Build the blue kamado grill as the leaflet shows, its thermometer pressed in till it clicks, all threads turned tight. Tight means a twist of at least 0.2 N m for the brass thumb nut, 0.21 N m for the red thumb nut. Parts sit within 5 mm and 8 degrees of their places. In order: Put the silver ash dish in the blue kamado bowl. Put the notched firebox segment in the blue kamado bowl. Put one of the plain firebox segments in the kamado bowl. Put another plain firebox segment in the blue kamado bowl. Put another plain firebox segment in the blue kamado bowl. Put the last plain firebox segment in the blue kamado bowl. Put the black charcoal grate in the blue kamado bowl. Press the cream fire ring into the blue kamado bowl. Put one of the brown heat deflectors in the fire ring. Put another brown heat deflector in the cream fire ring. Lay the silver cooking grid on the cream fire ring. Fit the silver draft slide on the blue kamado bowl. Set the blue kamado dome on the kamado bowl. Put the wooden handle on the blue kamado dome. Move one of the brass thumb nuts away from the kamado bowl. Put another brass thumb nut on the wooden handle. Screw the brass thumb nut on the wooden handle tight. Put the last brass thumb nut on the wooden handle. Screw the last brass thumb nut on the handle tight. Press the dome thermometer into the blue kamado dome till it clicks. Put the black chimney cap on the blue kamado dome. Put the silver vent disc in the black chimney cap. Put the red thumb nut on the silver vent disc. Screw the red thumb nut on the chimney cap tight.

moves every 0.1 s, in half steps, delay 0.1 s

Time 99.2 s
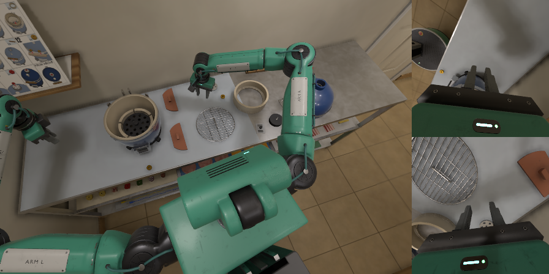C566 R492709405500600500407500536040e580631387 L353667328500600500436500577019e357634234

B507558460
B507556461
B506550464
B505540471
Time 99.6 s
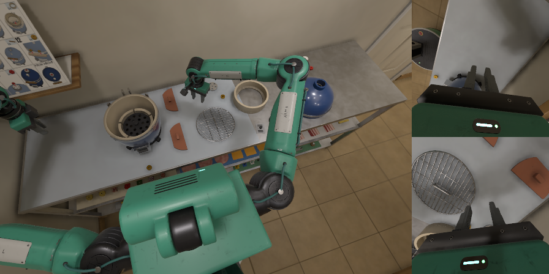C566 R486709399500600500412500547040e573631371 L339668338501600500445500584019e334634245

B504527481
B502512492
hold
hold
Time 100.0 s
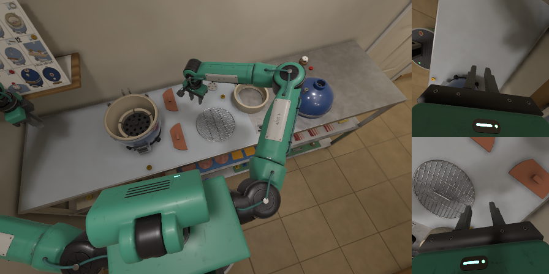C566 R484709397500600500414500551040e569631363 L334668343501600500449500586019e322634253

hold
hold
hold
hold
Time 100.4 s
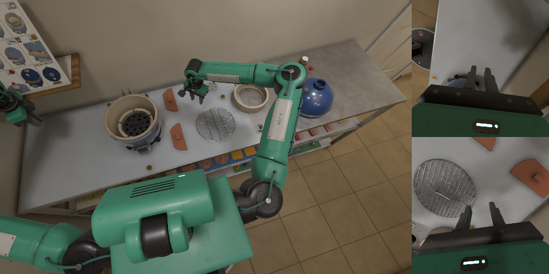C566 R485709397500600500414500551040e569631363 L335668343500600500449500586019e322634252

hold
hold
R524496512500500500494
R548494527
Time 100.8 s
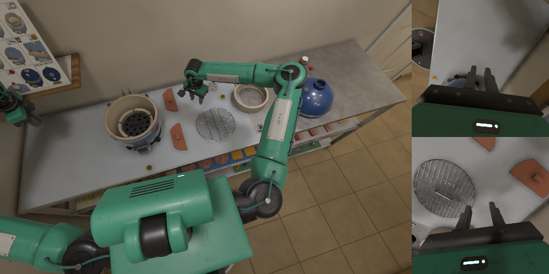C566 R485709397500600500414500551038e569631363 L335668343500600500449500586019e322634252

R575492541
R589492549
R593492551
R591494551
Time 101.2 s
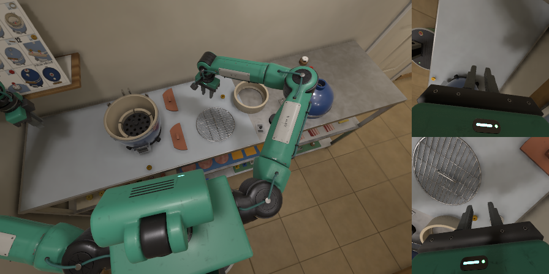C566 R501708407500600500414500551034e578633360 L335668343500600500449500586019e322634252

R587498551e534506484
R587502551e528506486
R589508551e524514490
R589514549e520516492
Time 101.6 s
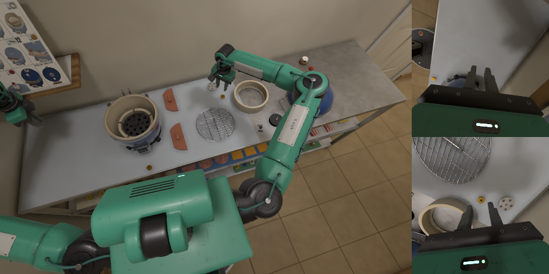C566 R518708417500600500414500551034e587635356 L335668343500600500449500586019e322634252

R587524549
R583530547
R562524535
R540514521
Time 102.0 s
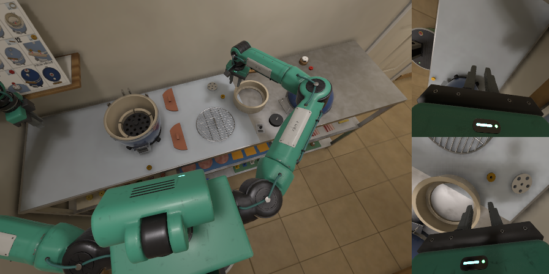C566 R538714429500600499414500551034e591639354 L335668343500600500449500586019e322634252

R518506508502500500500
hold
hold
hold
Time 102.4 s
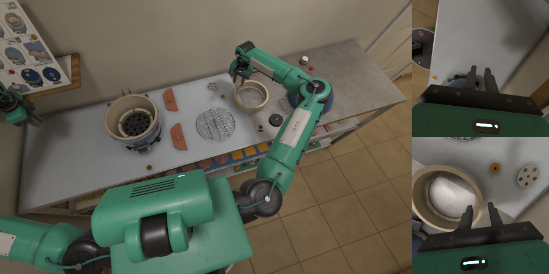C566 R541715431500600500414500551034e592641354 L335668343500600500449500586019e322634252

hold
R498498498
R496498498
hold
hold
